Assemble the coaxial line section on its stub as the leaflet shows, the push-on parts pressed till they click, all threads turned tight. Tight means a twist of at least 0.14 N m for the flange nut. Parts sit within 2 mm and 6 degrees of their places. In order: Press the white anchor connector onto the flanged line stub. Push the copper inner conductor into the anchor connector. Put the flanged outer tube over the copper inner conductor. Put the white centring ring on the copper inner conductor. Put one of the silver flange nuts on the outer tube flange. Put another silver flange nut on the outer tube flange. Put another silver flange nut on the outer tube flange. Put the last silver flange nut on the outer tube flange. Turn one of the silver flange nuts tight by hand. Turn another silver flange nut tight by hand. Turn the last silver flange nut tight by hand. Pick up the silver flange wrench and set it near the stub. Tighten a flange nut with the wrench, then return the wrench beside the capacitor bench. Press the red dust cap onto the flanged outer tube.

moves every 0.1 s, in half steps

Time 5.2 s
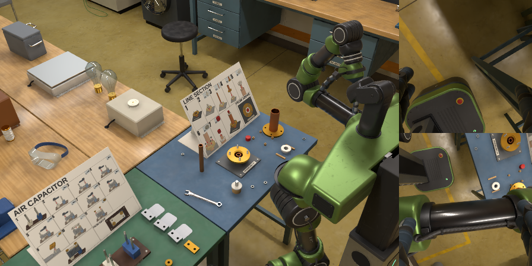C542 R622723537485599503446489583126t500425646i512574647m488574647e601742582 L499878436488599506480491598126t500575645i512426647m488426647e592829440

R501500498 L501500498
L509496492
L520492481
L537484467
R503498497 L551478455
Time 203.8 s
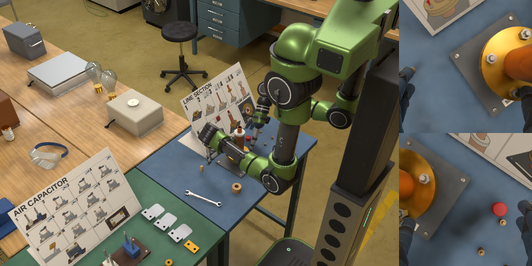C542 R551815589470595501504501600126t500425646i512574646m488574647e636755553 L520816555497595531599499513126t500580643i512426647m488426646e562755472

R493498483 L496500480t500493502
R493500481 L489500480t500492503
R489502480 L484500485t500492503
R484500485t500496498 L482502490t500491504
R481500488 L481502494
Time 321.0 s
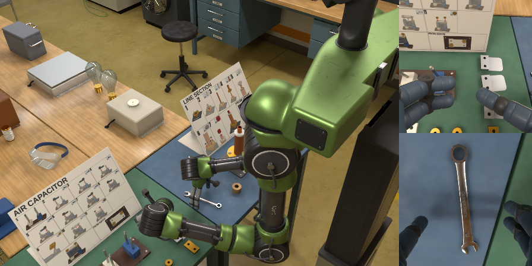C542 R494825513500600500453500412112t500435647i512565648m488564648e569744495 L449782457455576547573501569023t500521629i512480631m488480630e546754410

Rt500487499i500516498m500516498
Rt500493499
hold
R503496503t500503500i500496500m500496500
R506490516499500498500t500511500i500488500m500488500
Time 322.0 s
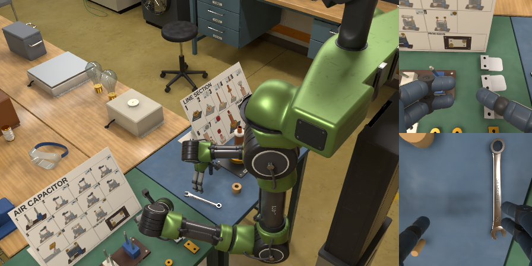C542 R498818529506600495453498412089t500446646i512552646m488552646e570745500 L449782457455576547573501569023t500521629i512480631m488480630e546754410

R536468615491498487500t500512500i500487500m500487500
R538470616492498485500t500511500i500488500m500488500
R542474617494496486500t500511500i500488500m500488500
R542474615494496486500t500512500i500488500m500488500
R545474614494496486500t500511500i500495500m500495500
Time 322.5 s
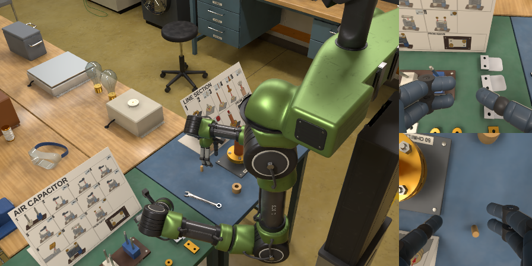C542 R507812556518598488455498411054t500463646i512534647m488534647e568742511 L449782457455576547573501569023t500521629i512480631m488480630e546754410

R549476613495496488500t500505500i500495500m500495500
R554476611494496494500i500499500m500499500
R561478608t500505498i500494499m500494499
R566480606494498505500t500502500i500498500m500497500
R574486602497498510500t500505499i500497500m500497500
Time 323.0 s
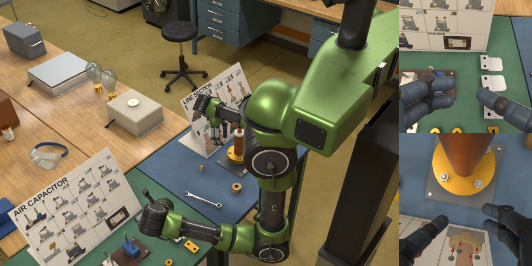C542 R519807581520597484457494410043t500469645i512529646m488530646e569740522 L449782457455576547573501569023t500521629i512480631m488480630e546754410

R579494597500498515500t500500501i500501501m500500501
R588502589506498516500
R593512580511496518500i500501500
R598526569515496519500t500499500
R594542554519494518500
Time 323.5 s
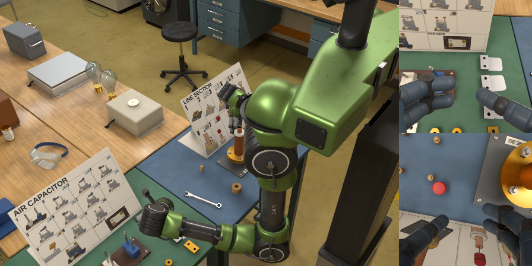C542 R539810600507599489460493408044t500469646i512530647m488530647e583744525 L449782457455576547573501569023t500521629i512480631m488480630e546754410

R586552539520494517500
R563554521517496512500
R538548512513498506500
R518532503
hold
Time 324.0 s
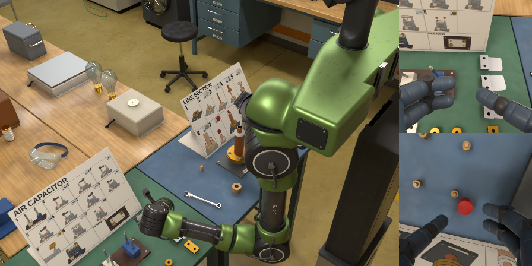C542 R550820605501600499463500407044t500469646i512530647m488530647e592749520 L449782457455576547573501569023t500521629i512480631m488480630e546754410

hold
hold
hold
hold
hold
R505508497499494502500
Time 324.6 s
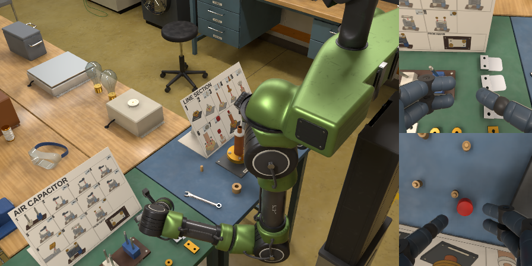C542 R550821605501600500463500407044t500469646i512530647m488530647e592749520 L449782457455576547573501569023t500521629i512480631m488480630e546754410

R507518498501488502500
R509528497501486502500
R509532498501486502500
R507530498
R504526499
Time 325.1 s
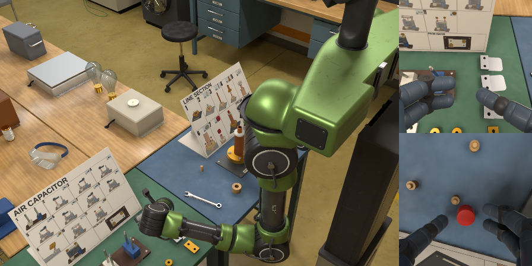C542 R551827605500600500471500404044t500469646i512530647m488530647e594750519 L449782457455576547573501569023t500521629i512480631m488480630e546754410

hold
R501506498
hold
Rt500504500i500496500m500495500
Rt500505500i500495500m500494500
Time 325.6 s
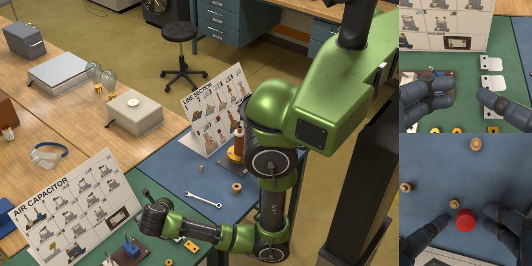C542 R551829604500600500472500404043t500469646i512530647m488529647e594749519 L449782457455576547573501569023t500521629i512480631m488480630e546754410

Rt500505500i500495500m500494500
Rt500505500i500495500m500494500
Rt500505500i500495500m500494500
Rt500505500i500495500m500494500
Rt500505500i500495500m500494500
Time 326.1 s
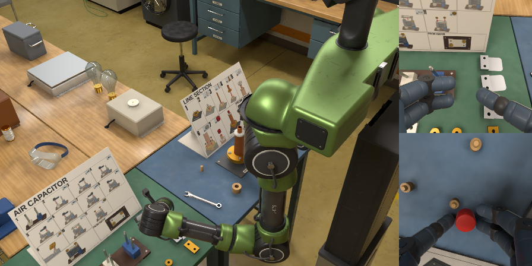C542 R551829604499600500472500404026t500478646i512522647m488520647e594749519 L449782457455576547573501569023t500521629i512480631m488480630e546754410

Rt500505500i500495500m500494500
Rt500502500i500495500m500497499
Rt500500499i500495500m500499499
Ri500495500
Ri500495500
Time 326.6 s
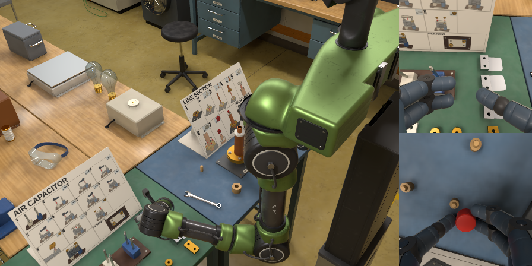C542 R551829604499600500472500404020t500479645i512515647m488518647e594749519 L449782457455576547573501569023t500521629i512480631m488480630e546754410

Ri500495500
Rt500500501i500499500
Rt500506498i500497498m500495498
Rt500512496i500493497m500491497
Rt500511496
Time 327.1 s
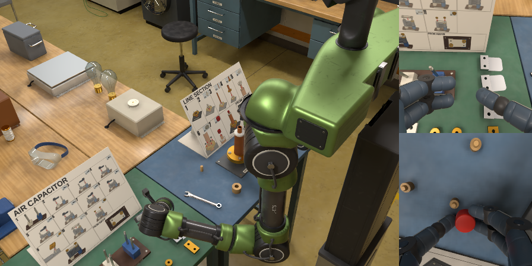C542 R551829604499600500472500404017t500480645i512512646m488517646e594749519 L449782457455576547573501569023t500521629i512480631m488480630e546754410

Ri500493497m500491497
hold
Ri500493497
Rm500490497
Rt500510497i500493497
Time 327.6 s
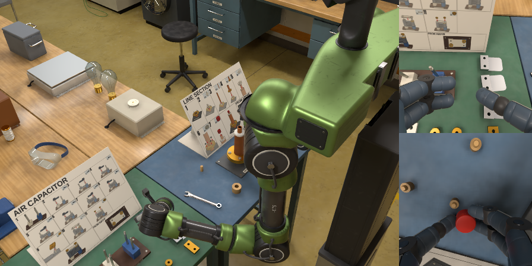C542 R551829604499600500472500404016t500481644i512512646m488516646e594749519 L449782457455576547573501569023t500521629i512480631m488480630e546754410

R502496499
R501484498i500492497
R501466498t500511496m500490496
R495442494m500489496
R489420488501498498500
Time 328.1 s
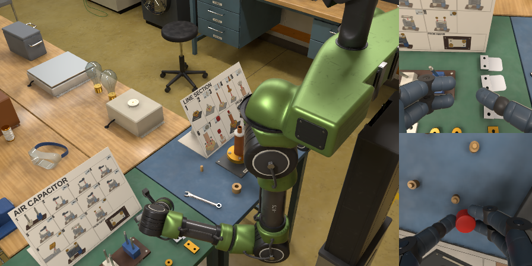C542 R551824604499600500472500404016t500481644i512512646m488516646e595750518 L449782457455576547573501569023t500521629i512480631m488480630e546754410

R475404473499496498500t500512496
R460394461499494498500i500491497m500488496
R451390449496494499500
R448392444496494499500t500513495
R447392442496494499500
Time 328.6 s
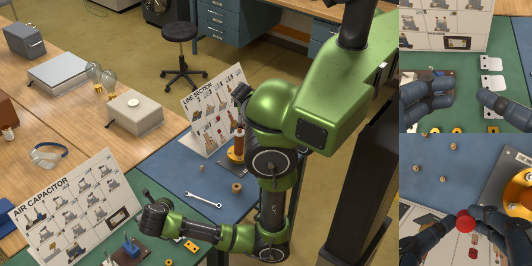C542 R542801596501600500475500403015t500481644i512511646m488516646e594751514 L449782457455576547573501569023t500521629i512480631m488480630e546754410

R447394442496492499500
R450396437496492501500
R455400428496490501500
R465416414498490501500
R478436406498488499500
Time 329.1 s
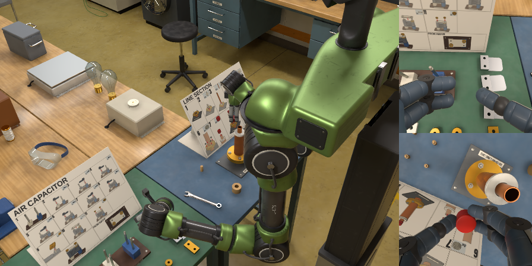C542 R531778581500600498482498402015t500481644i512512646m488516647e590750511 L449782457455576547573501569023t500521629i512480631m488480630e546754410

R495468413500488500500
R506490431502490501500
R508502459502494501500
hold
R503502497
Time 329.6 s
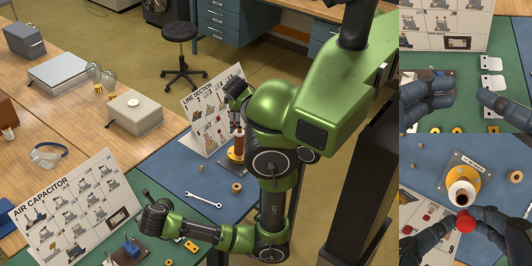C542 R531774567500600500488500401015t500481644i512512646m488516647e594752505 L449782457455576547573501569023t500521629i512480631m488480630e546754410

hold
hold
R507500498504500499500t500515494i500488495m500485494
R512500495506500500500t500522490i500483492m500479491
R514500494508500500500i500482492
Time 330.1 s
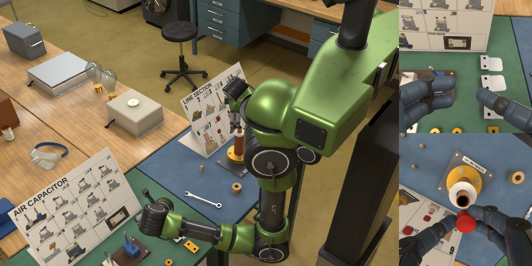C542 R532775567501600501488501401015t500482644i512511646m488516646e595753504 L449782457455576547573501569023t500521629i512480631m488480630e546754410

R514500494508500500500t500522490m500478490
R514500496511500499500
R514500496511500499500
R514500496511500499500
R516500494509500498500
